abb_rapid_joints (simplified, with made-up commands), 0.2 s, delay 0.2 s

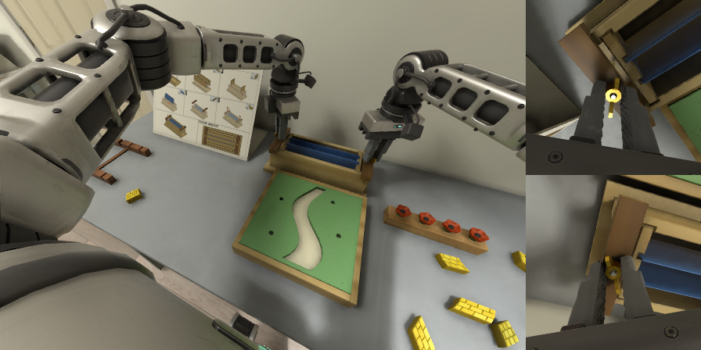R joints 88 7 -86 49 -94 91 -167, 575 -60 965, 0 -1 -100, -49 87 -1, 16. L joints 99 27 -109 63 -75 80 166, 570 197 965, 0 -1 -100, -73 -68 0, 16. Torso joints 425. Base. Head 26 47. Camera 112 35 1298, 61 30 -73, 44 -90 0
T_ROB_R: MoveAbsJ [87.9,6.5,-86.4,48.7,-94.2,91.4,-167.3], v10, fine, tool0;
T_ROB_R: g_MoveTo 15.8;
T_ROB_L: MoveAbsJ [99.4,27.0,-109.5,63.3,-75.2,80.0,166.4], v10, fine, tool0;
T_ROB_L: g_MoveTo 15.8;
Set_torso [425.4];
Set_base [0.0,0.0,0.0];
Set_head [25.8,47.1];

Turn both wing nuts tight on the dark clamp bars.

T_ROB_R: MoveAbsJ [87.9,6.5,-86.4,48.7,-94.2,91.4,-165.9], v10, fine, tool0;
T_ROB_R: g_MoveTo 0.5;
T_ROB_L: MoveAbsJ [99.3,27.0,-109.4,63.3,-75.3,80.1,164.9], v10, fine, tool0;
T_ROB_L: g_MoveTo 0.5;
